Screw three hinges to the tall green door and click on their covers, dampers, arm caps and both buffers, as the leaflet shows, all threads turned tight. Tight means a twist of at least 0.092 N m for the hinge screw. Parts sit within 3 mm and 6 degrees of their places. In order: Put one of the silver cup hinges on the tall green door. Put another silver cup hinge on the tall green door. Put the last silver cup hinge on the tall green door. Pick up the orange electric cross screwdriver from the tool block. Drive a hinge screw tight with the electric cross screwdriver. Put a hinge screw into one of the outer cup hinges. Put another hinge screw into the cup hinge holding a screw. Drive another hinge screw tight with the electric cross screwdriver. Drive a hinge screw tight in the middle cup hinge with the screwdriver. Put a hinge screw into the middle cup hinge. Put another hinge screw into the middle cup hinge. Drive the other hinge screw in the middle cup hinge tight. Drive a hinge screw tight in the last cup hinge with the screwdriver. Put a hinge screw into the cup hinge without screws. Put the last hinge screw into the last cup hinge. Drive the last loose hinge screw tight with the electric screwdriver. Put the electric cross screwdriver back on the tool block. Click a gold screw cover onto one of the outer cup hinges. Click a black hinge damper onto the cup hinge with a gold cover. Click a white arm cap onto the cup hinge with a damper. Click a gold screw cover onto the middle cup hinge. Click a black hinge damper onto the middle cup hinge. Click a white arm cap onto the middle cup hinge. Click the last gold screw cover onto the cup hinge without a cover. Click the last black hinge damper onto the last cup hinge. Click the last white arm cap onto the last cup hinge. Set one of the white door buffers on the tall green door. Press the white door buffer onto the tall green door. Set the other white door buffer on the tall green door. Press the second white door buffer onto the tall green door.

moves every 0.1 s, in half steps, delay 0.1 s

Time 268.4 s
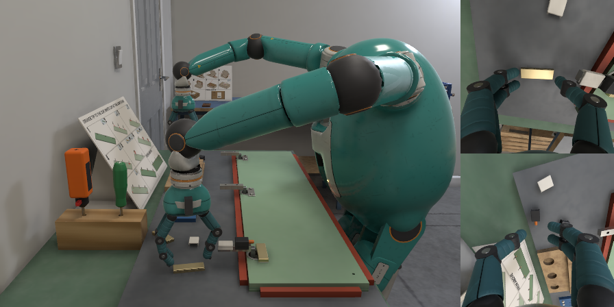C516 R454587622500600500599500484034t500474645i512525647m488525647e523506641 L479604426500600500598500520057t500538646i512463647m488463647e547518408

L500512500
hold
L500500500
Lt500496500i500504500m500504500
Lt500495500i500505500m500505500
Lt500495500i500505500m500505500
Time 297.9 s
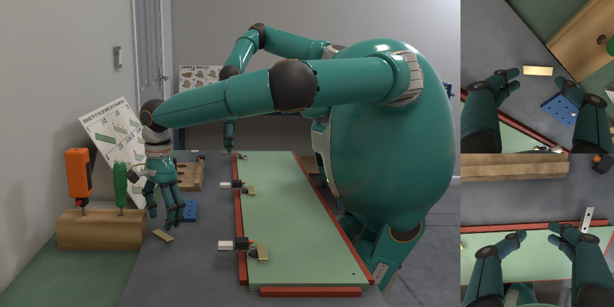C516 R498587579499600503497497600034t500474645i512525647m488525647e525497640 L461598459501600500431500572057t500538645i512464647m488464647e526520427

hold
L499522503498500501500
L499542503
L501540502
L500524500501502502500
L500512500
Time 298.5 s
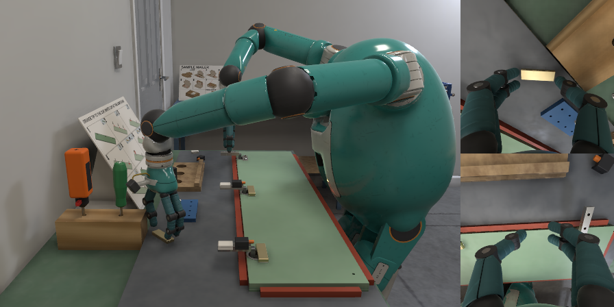C516 R498587579499600503497497600034t500474645i512525647m488525647e525497640 L461604459500600499431501572057t500538645i512464647m488464647e526524429

hold
hold
Lt500496500i500504500m500505500
Lt500495500i500505500
Lt500495500i500505500m500505500
Lt500495500i500505500m500506500
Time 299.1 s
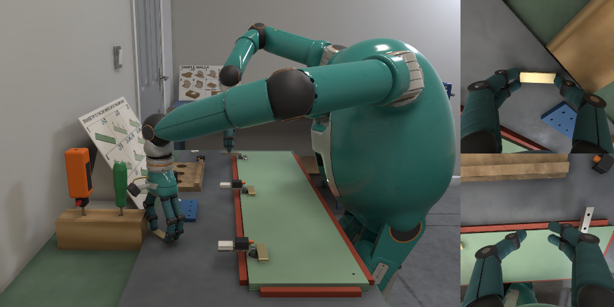C516 R498587579499600503497497600034t500474645i512525647m488525647e525497640 L461606459499600500431500573052t500535645i512466647m488466647e526524428

Lt500495500i500505500
Lt500495500i500506500m500506500
Lt500495500i500506500m500506500
Lt500499500i500506500m500506500
Li500501499m500506499
Lt500495499i500505499m500504499
Lt500485496i500510497m500510497
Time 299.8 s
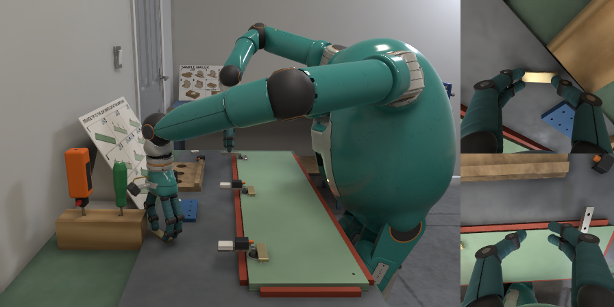C516 R498587579499600503497497600034t500474645i512525647m488525647e525497640 L461605459500600500431500573042t500531646i512472647m488472647e526524428

Lt500477493i500516495m500516495
Lt500475491i500519494m500518494
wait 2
L501480502
L500458500t500476492
L498434501
L500424500
L500430500e505460496
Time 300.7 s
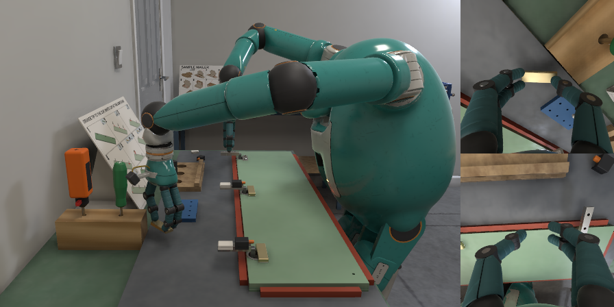C516 R498587579499600503497497600034t500474645i512525647m488525647e525497640 L461597459499600500431500573042t500531646i512472647m488472647e526520427

L500448500
L500472500
hold
hold
hold
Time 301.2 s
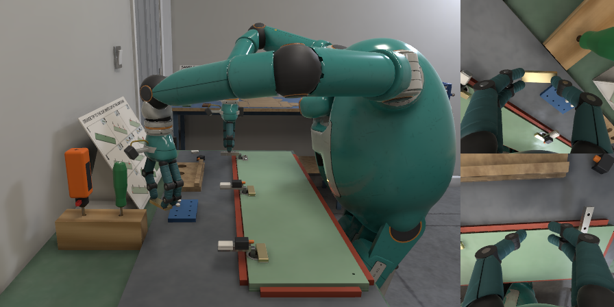C516 R498587579499600503497497600034t500474645i512525647m488525647e525497640 L461586459499600500431500573042t500531646i512472647m488472647e527514426

B499498500
B498494500
B495489500
B493483500
B491478500
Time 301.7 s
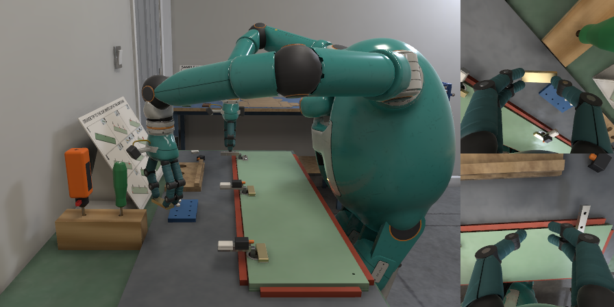C516 R499587582499600503497497600034t500474645i512525647m488525647e526497642 L462586462500600500431500573042t500531646i512472647m488472647e528514429

B489473500
B487469500
B486467500
B485466500
B485465500
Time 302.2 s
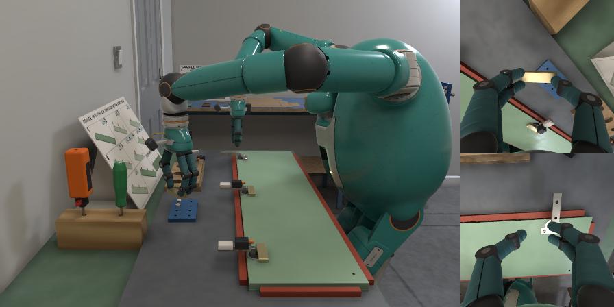C516 R505587599499600503497497600034t500474645i512525647m488525647e532497657 L468586479499600500431500573042t500531646i512472647m488472647e534514444

B485466500
B486467500
B487469500
B489472500
B490477500
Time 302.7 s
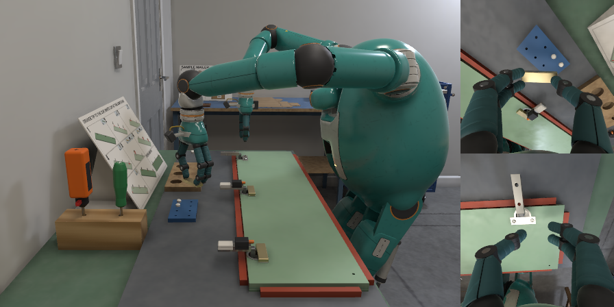C516 R513587617499600503497497600034t500474645i512525647m488525647e539497676 L476585497499600500431500573042t500531646i512472647m488472647e542514463

B492482500
B495487500
B497493500
hold
hold
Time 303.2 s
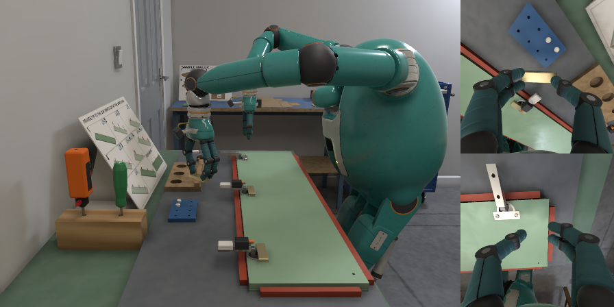C516 R516587625499600503497497600034t500474645i512525647m488525647e543497685 L479585505499600500431500573042t500531646i512472647m488472647e545514472

hold
hold
hold
hold
hold
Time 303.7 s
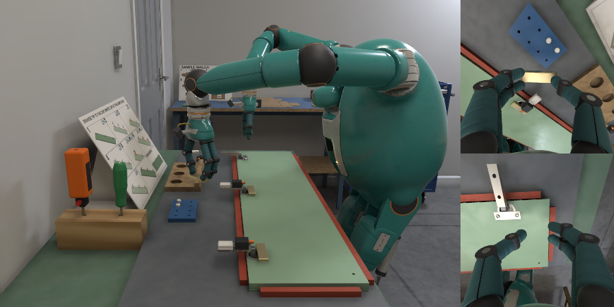C516 R516587625499600503497497600034t500474645i512525647m488525647e543497685 L479586505499600500431500573042t500531646i512472647m488472647e545514472

R499500520 L504490511500502500500
R498500546 L508478529500506500500
R498500575 L518478560500512500500
R497500595 L527488586500518500500
R496500606 L531496597500520500500
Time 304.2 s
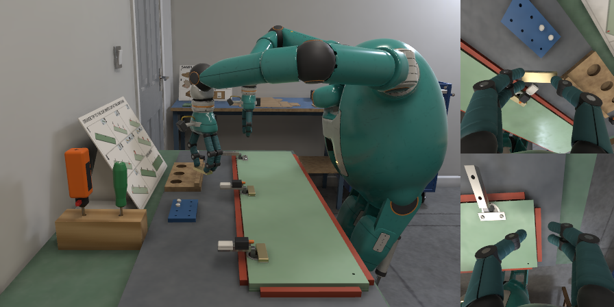C516 R515587637499600503497497600034t500474645i512525647m488525647e549497692 L482582514499600500436500577042t500531646i512472647m488472647e545512473

R495500608e565498555 L532498599500520500500
R494500606e561496546 L534498603502520499500
R495500596 L532500603502520499500
R498502575 L532504603499520498500
R498500552 L532502603500522500500
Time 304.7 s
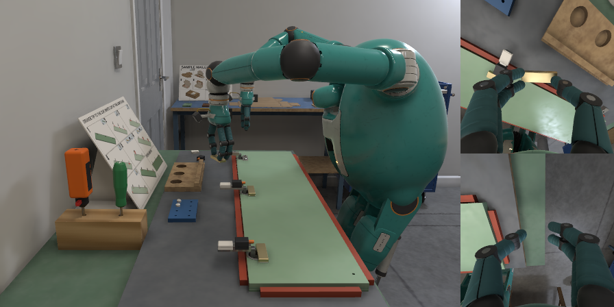C516 R515587664499600503497497600034t500474645i512525647m488525647e566498706 L491582541499600500452500588042t500531646i512472647m488472647e539512482

R497498527 L533504601502522499500e473498559
L533506601502520499500
L533506601500520500500
L534510603500520500500
L532510603502520499500
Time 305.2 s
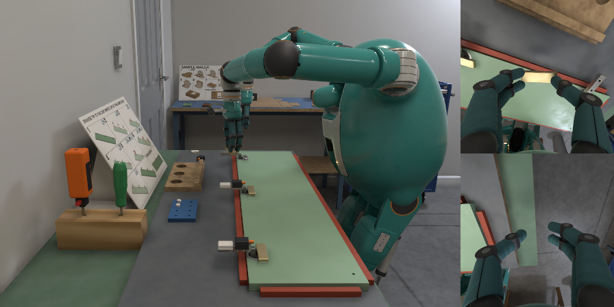C516 R514587669499600503497497600034t500474645i512525647m488525647e570498709 L501583569500600500471500596042t500531646i512472647m488472647e531512499

L533510601502522499500
L532512599500522500500
L533516601500520500500
L531522597502518499500
L527526586503518501500
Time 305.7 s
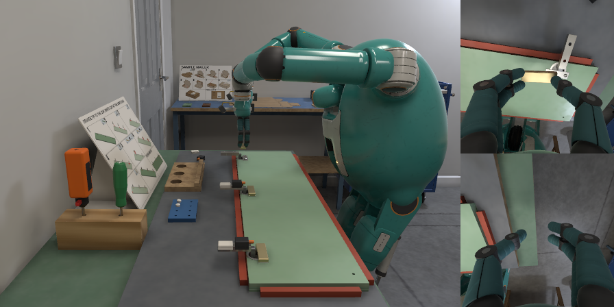C516 R514587669499600503497497600034t500474645i512525647m488525647e570498709 L511587597500600500490500600042t500531646i512472647m488472647e528516523

L519530557501512502500
L510530528500506500500
L504520511
hold
hold
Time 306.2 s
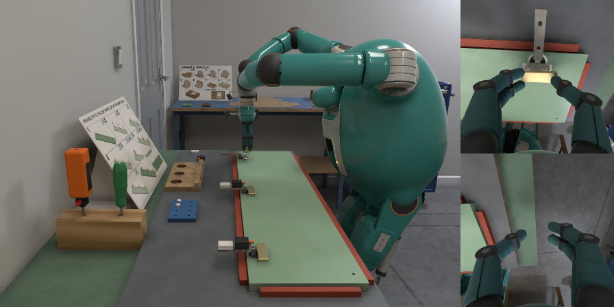C516 R514587669499600503497497600034t500474645i512525647m488525647e570498709 L514594608500600500498500600042t500531646i512472647m488472647e529521536

hold
L492518495500504496500
L488534491499506492500
R500502500 L492530495498504494500
L497516497
L500512500
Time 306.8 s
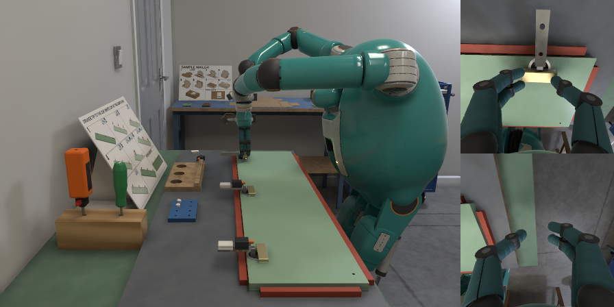C516 R514587669499600503497497600034t500474645i512525647m488525647e570498709 L513599607504600499501501600042t500531646i512472647m488472647e529525537

L500514500
L499516498
L499520498
L499522498
L499520498
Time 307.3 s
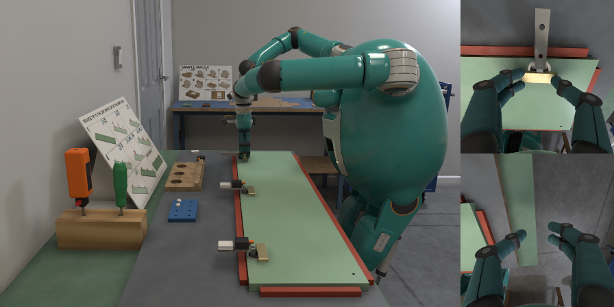C516 R515587669499600503497497600034t500474645i512525647m488525647e570498709 L513600607504600500501500600042t500531646i512472647m488472647e530526537

L499512498
L499504498
L499500498
L499496498
hold
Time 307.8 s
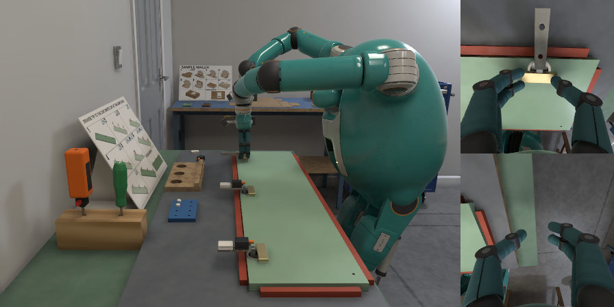C516 R515587670499600503497497600034t500474645i512525647m488525647e570498709 L513601607504600499501501600042t500531646i512472647m488472647e530526537

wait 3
Li500518495
Lt500482495i500513497m500513497
Lt500495499i500502499m500502499
Lt500503500i500495500m500495500
Lt500505500i500494500m500493500
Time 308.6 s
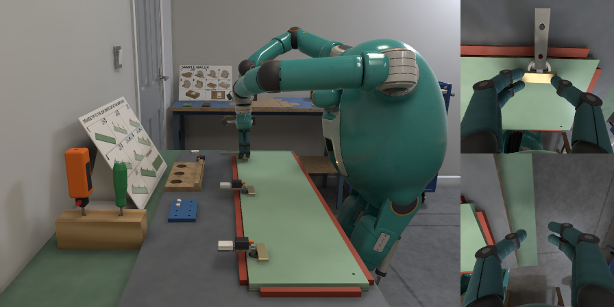C516 R514587670499600503497497600034t500474645i512525647m488525647e570498709 L513601607504600499501501600042t500531646i512472647m488472647e530526537

Lt500505500i500493500
Lt500503500i500496500m500496500
Li500499500m500499500
hold
hold
R492488490500510500500 L500478500
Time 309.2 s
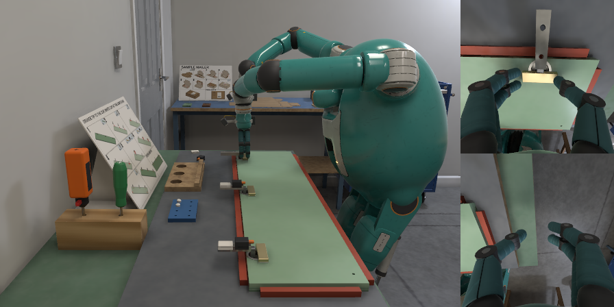C516 R514587669499600503497497600034t500474645i512525647m488525647e570498709 L513600607504600499501501600053t500535646i512466647m488466647e530525537

R483478476500524500500 L499456496
R464482454500546500500 L490450472
R447494432498568501500 L480456441500498500500
R438502418500582500500e420498438 L470470417500496500500
R437504416500586500500e421498429 L464484402500494500500
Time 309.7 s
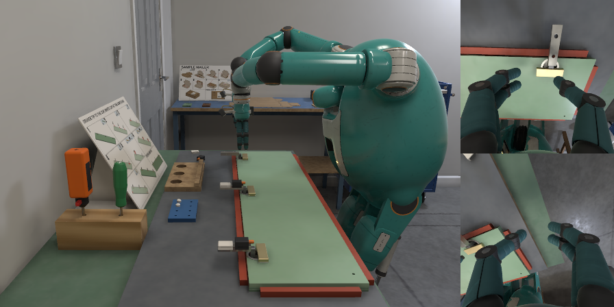C516 R505584658500600503538498592034t500474645i512525647m488525647e561497703 L510589599503600499500501600052t500535646i512466647m488466647e528519530

R437506416498586501500e428504426 L461490395500494500500
R437510416499586503500 L461490395500494500500
R437514416499586503500 L464494396500494500500
R437520416499586503500 L464500396
R436520419499586503500 L462498397498496501500
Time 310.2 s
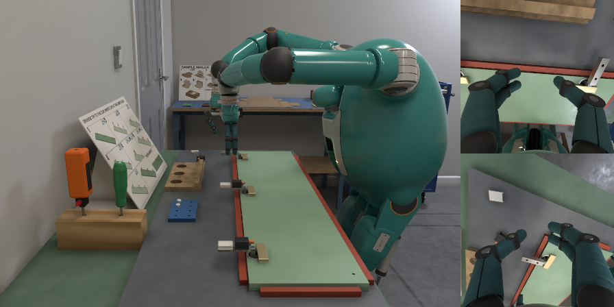C516 R488587635501600501594498535034t500474645i512525647m488525647e540499682 L499587570503600500494500600052t500535646i512466647m488466647e530516506

R439524420499584503500 L461500395498494501500
R445530424499578503500 L463500394501494502500
R450536433501570502500e468532414 L462500397501494502500
R466538455501546502500e479528437 L462500397498494501500e523494451
R484536480501522502500 L462500397498494501500e521494458
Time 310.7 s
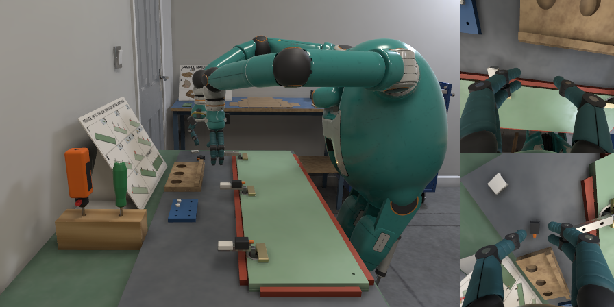C516 R472595615501600500594499465034t500474645i512525647m488525647e528508658 L488587542502600500489500599052t500535646i512466647m488466647e536516488

R494520496 L462496397499496503500e522496462
L464500396501496502500e521502469
L461500395501494502500
L461502395499494503500
L465504400498494501500
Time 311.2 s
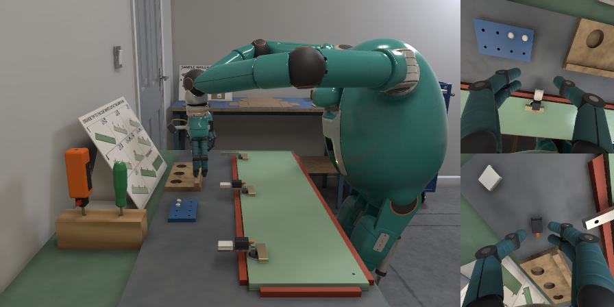C516 R471598613500600500592500460034t500474645i512525647m488525647e527511654 L476586513501600501484499599052t500535646i512466647m488466647e541516478

L466500408
L473498427499496503500
L482500451
L491500476
L498500494500500500500
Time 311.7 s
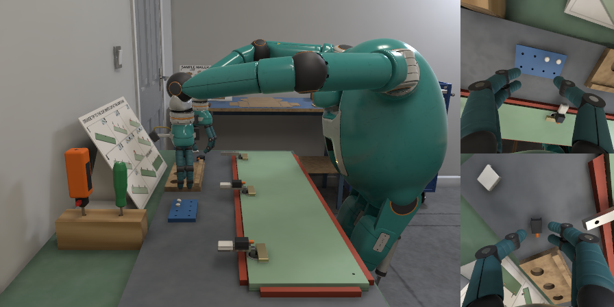C516 R471599613500600500592500460034t500474645i512525647m488525647e527511654 L469587493500600500481500598052t500535646i512466647m488466647e542518477

L500500500
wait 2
Lt500506502i500494502m500495502
Lt500518504i500481503m500482503
Lt500530502i500473502m500473502
Lt500532498i500467498m500467498
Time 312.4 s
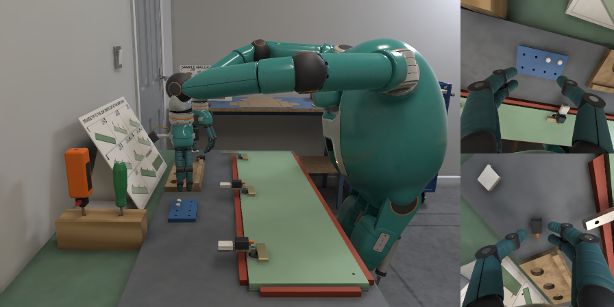C516 R471599613500600500592500460034t500474645i512525647m488525647e527511654 L469587493500600500481500598074t500546649i512455650m488455649e542518477

Lt500523497m500475497
Lt500513497i500486497m500486497
hold
hold
R498522501498498501500
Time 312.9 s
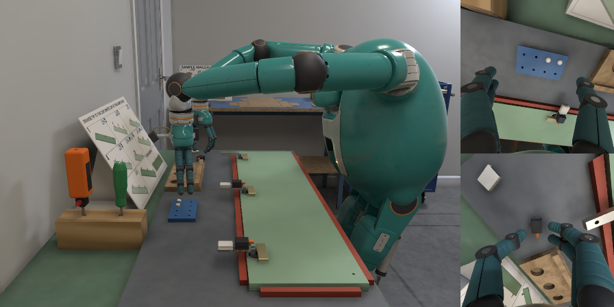C516 R471599613500600500592500460034t500474645i512525647m488525647e527511654 L469587493500600500481500598126t500575646i512427647m488427647e542518477

R496542501
R498542501500498500500
R498524501
R500512500
hold
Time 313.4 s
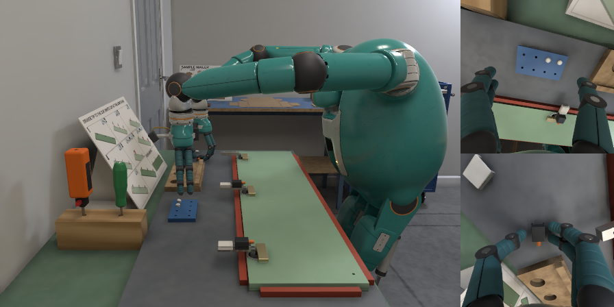C516 R471606614500600500592500461034t500474645i512525647m488525647e527517653 L469587493500600500481500598126t500576646i512427647m488426647e542518477

hold
Rt500504500i500496500m500496500
Rt500505500i500495500m500495500
Rt500505500i500495500m500495500
Rt500505500i500495500m500495500
Rt500505500i500495500m500495500
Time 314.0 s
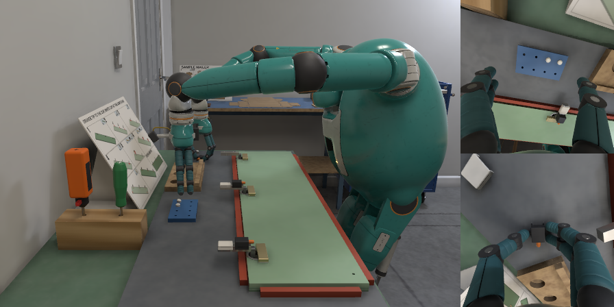C516 R471607613500600500592500461025t500479645i512521647m488521647e527517652 L469587493500600500481500598126t500576646i512427647m488426647e542518477

Rt500505500i500495500m500495500
Rt500502500i500495500m500495500
Rt500506498i500496499m500496499
Rt500517493i500488495m500488495
Rt500527486i500480491m500481491
Rt500528485i500478490m500478490
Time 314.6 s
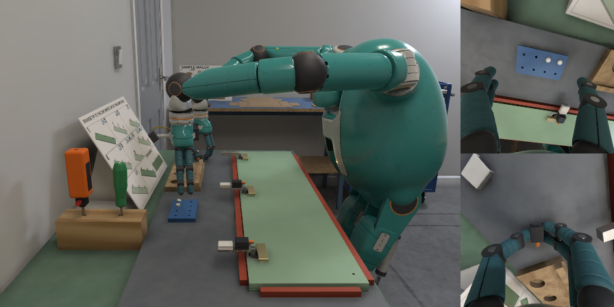C516 R471607613500600500592500461017t500482646i512517647m488517647e527517652 L469587493500600500481500598126t500576646i512427647m488426647e542518477

Rt500529485i500478490m500478490
Rt500528485
hold
Ri500477490
R500496500 Lt500495500i500504500m500504500
R500482500 Lt500487500i500512500m500512500
R504462499500496500500
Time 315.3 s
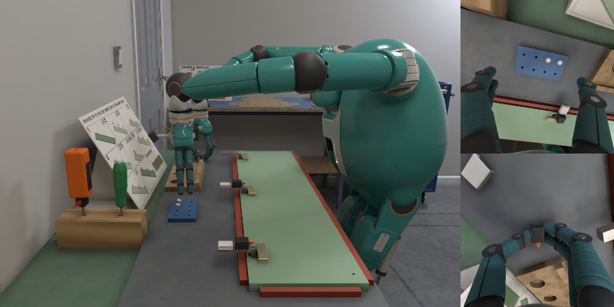C516 R471606613500600500592500461015t500484645i512516646m488516646e527517653 L469587493500600500481500598126t500575646i512427647m488427647e542518477

R518446496500476500500 Lt500490499i500510499m500511499
R533440496500452500500 Lt500493499i500510499m500511499
R547452494500430500500 Lt500494500i500511500m500511500
R555468493499416498500 Lt500495500i500512500m500512500
R559478491499410498500 Lt500494500i500513498m500513497
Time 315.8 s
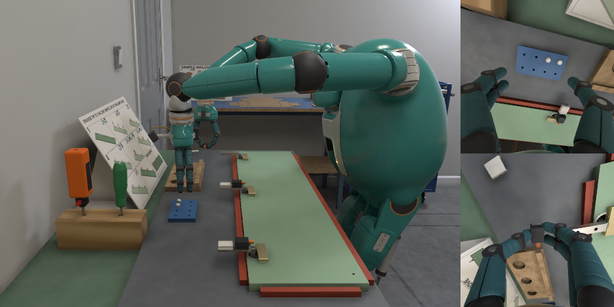C516 R477593612499600500600501494015t500484645i512516646m488516646e529507659 L469587493500600500481500598096t500559645i512445646m488446646e542518477

R560482491500410500500 Lt500492500i500512494m500512493
R560486491500410500500 Lt500492500i500513488m500513487
R560490491499410498500e509484520 Lt500491499i500512486m500512487
R559494491499410498500 Lt500491496i500511490m500511491
R559496491500410500500 Lt500491492i500510495m500510496
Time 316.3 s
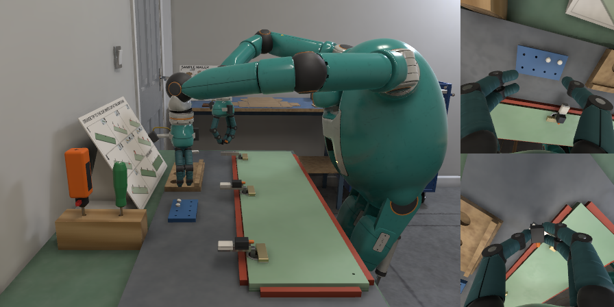C516 R494589610500600500570501572015t500484645i512516646m488516646e532501667 L469587493500600500481500598065t500548645i512466636m488466635e542518477

R557502492500414500500 Lt500490488i500510498m500509498
R553508493501422497500 Lt500488487i500512499m500512499
R538516494501446497500 Lt500490491i500505499m500505499
R520520497500470500500 Lt500492496i500505500m500505500
R508516497500486500500 Lt500494499i500503500m500503500
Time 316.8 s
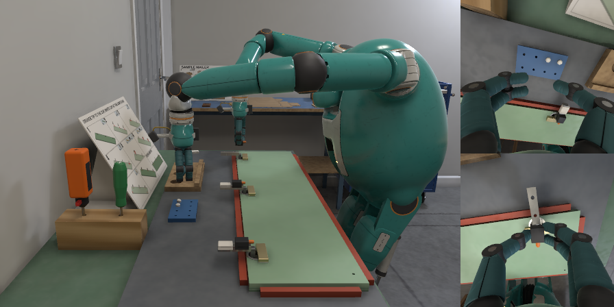C516 R508590607500600500504500600015t500484645i512516646m488516646e534501671 L469587493500600500481500598033t500531630i512481630m488481630e542518477

R502506499 Lt500495500
Lt500492500i500502500
hold
Lt500495500
Lt500496500
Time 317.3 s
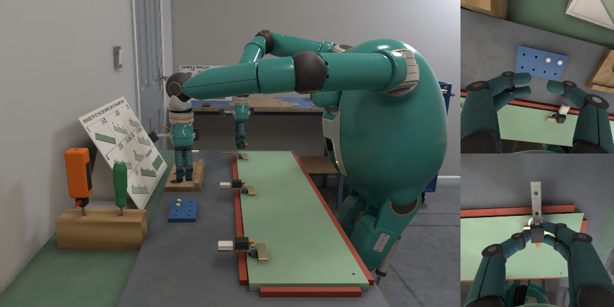C516 R509592607500600500498500600015t500484645i512516646m488516646e533503670 L469587493500600500481500598021t500521630i512483630m488483630e542518477

R494502500 Lt500497498i500504499m500504499
R480506499500502500500 Lt500500499i500501500m500500501
R470512498502502499500e491504482 Lt500495497i500505498m500504498
R470516500503502501500e491506480 Lt500499501i500498501m500499501
R478518499
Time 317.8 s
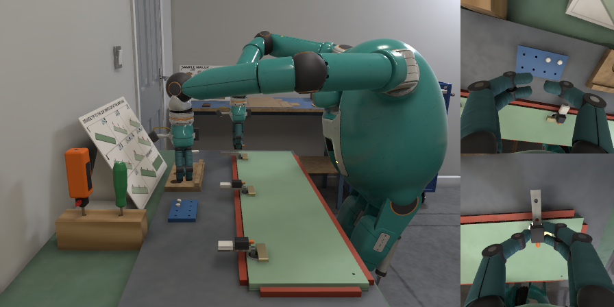C516 R505594607500600501499499600015t500484645i512516646m488516646e532503668 L469587493500600500481500598015t500518628i512486630m488485630e542518477

R489516500 Li500497501m500498501
R497514499 Lt500501501
R500512500
R500514500
R500520500502500499500
